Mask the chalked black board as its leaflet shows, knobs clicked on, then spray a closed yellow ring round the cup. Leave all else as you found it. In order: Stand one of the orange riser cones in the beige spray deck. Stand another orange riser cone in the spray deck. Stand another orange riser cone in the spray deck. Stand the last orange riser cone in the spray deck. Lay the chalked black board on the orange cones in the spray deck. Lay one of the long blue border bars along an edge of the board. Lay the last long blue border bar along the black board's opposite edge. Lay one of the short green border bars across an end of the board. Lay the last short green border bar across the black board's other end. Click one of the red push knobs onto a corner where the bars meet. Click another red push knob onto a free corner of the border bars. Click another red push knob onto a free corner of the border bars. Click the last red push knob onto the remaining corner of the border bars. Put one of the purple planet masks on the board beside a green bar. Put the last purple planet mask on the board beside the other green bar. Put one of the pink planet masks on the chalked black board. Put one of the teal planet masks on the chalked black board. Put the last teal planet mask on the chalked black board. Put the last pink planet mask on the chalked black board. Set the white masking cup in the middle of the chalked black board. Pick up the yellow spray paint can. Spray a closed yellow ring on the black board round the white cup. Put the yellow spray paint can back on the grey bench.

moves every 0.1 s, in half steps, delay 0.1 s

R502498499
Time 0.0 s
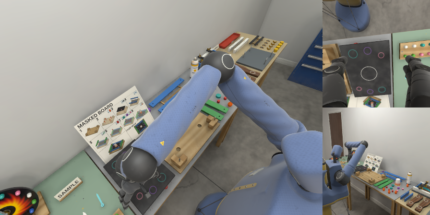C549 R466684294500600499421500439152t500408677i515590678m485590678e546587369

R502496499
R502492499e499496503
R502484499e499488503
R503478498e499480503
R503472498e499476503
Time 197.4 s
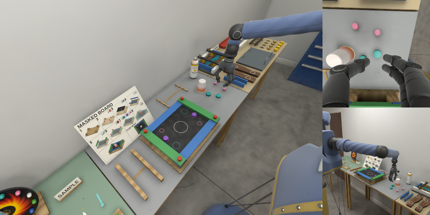C549 R603691477498600499571500429033t500471677i515527678m485527678e696575433

R560534557
R544548541
R527552526
R514542512
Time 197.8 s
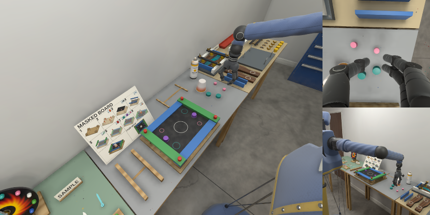C549 R615700489499600499571500429033t500471677i515527678m485527678e699576431

R508526502
R503508498
hold
hold
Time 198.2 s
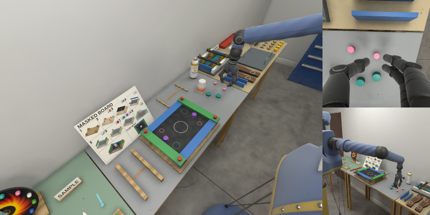C549 R617706490499600499571500429034t500471677i515527678m485527678e698576432

hold
hold
hold
R498498497
hold
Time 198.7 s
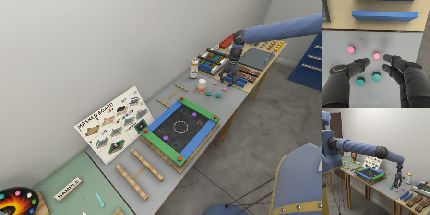C549 R616706490499600500571501429034t500471677i515527678m485527678e698576432

hold
hold
R501512497
R501530497
R499544498
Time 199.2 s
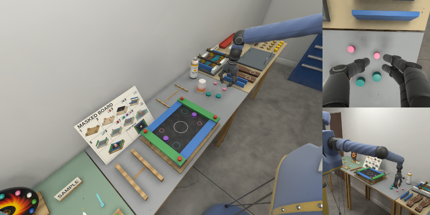C549 R616707490499600500571501429034t500471677i515527678m485527678e697577432

R499550498500500500500
R501542497
R502530496500500500500
R500512496
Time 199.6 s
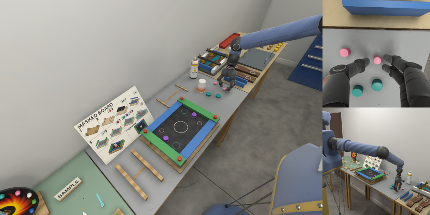C549 R616718490499600499570500429034t500471677i515527678m485527678e692578434

hold
hold
hold
hold
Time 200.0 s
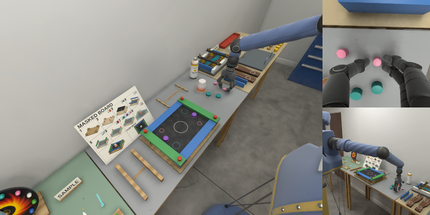C549 R616720490499600499571500429034t500471677i515527678m485527678e692578435

hold
R501496497
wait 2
R501496497t500506499i500496500m500495500
hold
Rt500506500i500496500m500495500
Rt500504500i500496500m500495500
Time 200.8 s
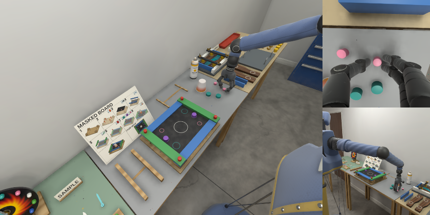C549 R616720490499600499571500429027t500475676i515525678m485524678e692578435

Rt500504500i500496500m500495500
Rt500505500i500496500m500495500
Ri500496500m500495500
Rt500499500i500496500m500500499
